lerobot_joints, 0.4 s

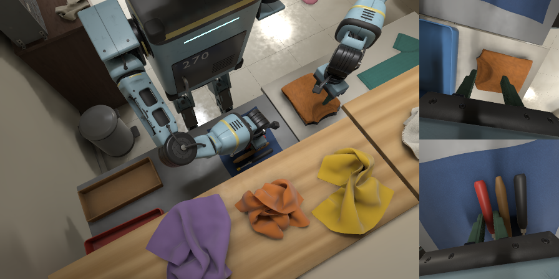R joints 79 2 -110 89 65 -71 5, 323 52 17, 1 0 -100, 100 2 1, 18. L joints 105 73 -110 128 80 -76 -34, 334 330 190, 0 0 -100, -100 1 0, 50. Torso joints 498. Base. Camera 610 -234 1045, -35 13 -93, 47 88 -6
{"right_j1.pos": 79.0, "right_j2.pos": 1.8, "right_j3.pos": -110.1, "right_j4.pos": 89.4, "right_j5.pos": 64.8, "right_j6.pos": -70.8, "right_j7.pos": 5.2, "right_grip.pos": 16, "left_j1.pos": 105.2, "left_j2.pos": 72.6, "left_j3.pos": -109.9, "left_j4.pos": 128.4, "left_j5.pos": 79.9, "left_j6.pos": -76.4, "left_j7.pos": -33.8, "left_grip.pos": 46, "t1.pos": 498.1, "forward.pos": 0.0, "left.pos": 0.0, "turn_left.pos": 0.0}

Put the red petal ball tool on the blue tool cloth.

{"right_j1.pos": 78.7, "right_j2.pos": 1.7, "right_j3.pos": -110.2, "right_j4.pos": 88.9, "right_j5.pos": 64.6, "right_j6.pos": -70.6, "right_j7.pos": 5.0, "right_grip.pos": 11, "left_j1.pos": 105.2, "left_j2.pos": 72.6, "left_j3.pos": -109.9, "left_j4.pos": 128.4, "left_j5.pos": 79.9, "left_j6.pos": -76.4, "left_j7.pos": -33.9, "left_grip.pos": 46, "t1.pos": 498.1, "forward.pos": -0.2, "left.pos": 0.0, "turn_left.pos": 0.0}
